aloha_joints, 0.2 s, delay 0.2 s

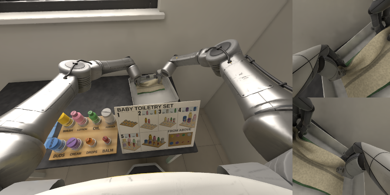R joints 82 32 -117 51 -92 21 -135, 794 -157 48, 0 0 -100, 99 13 0, 1, tips 18 45 133, 25 61 135, 6 63 135, -11 57 131. L joints 77 19 -91 47 -123 45 -115, 780 16 48, 0 0 -100, -100 -3 0, 1, tips 18 -45 133, 26 -62 136, 6 -62 135, -11 -56 132. Torso joints 801. Base. Head -4 52. Camera 133 -6 692, 61 -4 -79, -7 -100 0
[1.336, 0.334, -1.585, 0.822, -2.141, 0.787, -2.006, 0.01, 0.018, -0.045, 0.133, 0.026, -0.062, 0.136, 0.006, -0.062, 0.135, -0.011, -0.056, 0.132, 1.432, 0.562, -2.041, 0.891, -1.603, 0.366, -2.358, 0.01, 0.018, 0.045, 0.133, 0.025, 0.061, 0.135, 0.006, 0.063, 0.135, -0.011, 0.057, 0.131, 0.801, 0.000, 0.000, 0.000, -0.069, 0.908]

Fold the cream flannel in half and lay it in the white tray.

[1.333, 0.323, -1.576, 0.784, -2.123, 0.776, -2.043, 0.26, 0.014, -0.028, 0.134, 0.025, -0.073, 0.135, 0.006, -0.073, 0.135, -0.011, -0.073, 0.131, 1.418, 0.555, -2.017, 0.857, -1.569, 0.376, -2.416, 0.27, 0.015, 0.028, 0.134, 0.025, 0.073, 0.135, 0.006, 0.073, 0.135, -0.011, 0.071, 0.131, 0.801, 0.000, 0.000, 0.000, -0.069, 0.908]
